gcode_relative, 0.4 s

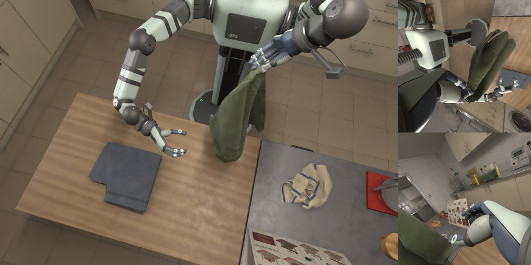R 622 -120 363, -27 95 -18, 96 27 0, 50, tips 13 8 105, 17 71 106, 3 70 105, -11 71 102. L 505 43 673, 47 -67 -58, 79 1 62, 0, tips 18 -37 104, 19 -46 107, 4 -32 102, -10 -38 102. Base. Camera 889 -22 1142, -37 -6 -93, -24 97 3

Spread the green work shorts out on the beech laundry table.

T1 G91 G1 X0.0 Y0.0 Z0.0 A0.0 B0.0 C0.0 S50.3
